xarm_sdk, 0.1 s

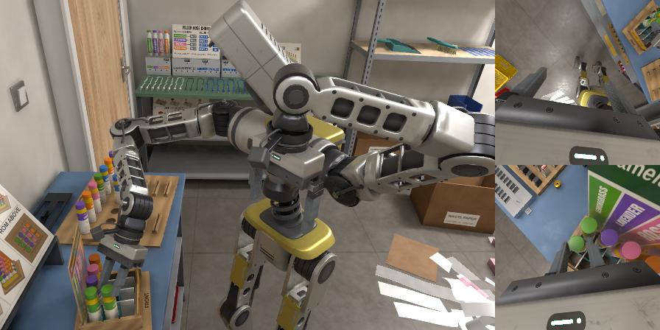R 513 -96 141, 54 18 -82, 30 -95 -1, 33. L 320 246 493, 0 0 -100, 0 -100 0, 110. Base. Camera 719 570 865, -60 -62 -50, -74 67 6
right.set_servo_cartesian([513.2, -95.8, 141.3, -179.6, -34.8, 17.2])
right.set_gripper_position(251)
left.set_servo_cartesian([320.4, 245.6, 492.9, 180.0, 0.0, 0.1])
left.set_gripper_position(850)
base.move(0.0, 0.0, 0.0)

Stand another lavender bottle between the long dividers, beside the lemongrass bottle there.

right.set_servo_cartesian([507.6, -98.7, 155.3, -179.7, -34.8, 17.2])
right.set_gripper_position(337)
base.move(0.0, -0.1, 0.0)
